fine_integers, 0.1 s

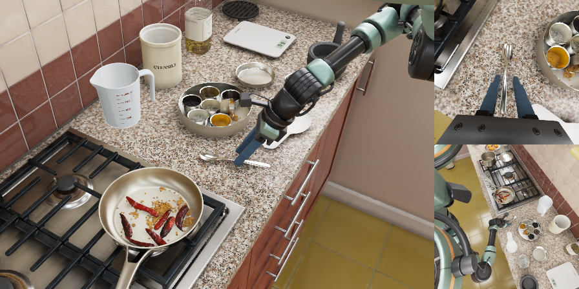R 384 63 23, 41 23 -88, 49 -87 0, 28. Camera -25 714 772, 43 -59 -68, -79 -61 3
38428,6334,2336,-28406,-7410,-7139,2814

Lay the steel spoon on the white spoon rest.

38369,6411,1436,-28384,-7469,-7116,2814
